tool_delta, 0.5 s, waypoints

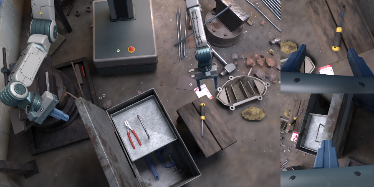R -326 914 229, 61 77 -21, -65 32 -69, 0. L 324 1229 469, 24 82 -52, -96 26 -4, 75. Camera 1703, -3 94 34, 100 3 0

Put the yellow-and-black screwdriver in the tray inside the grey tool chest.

R446531575 L450525580
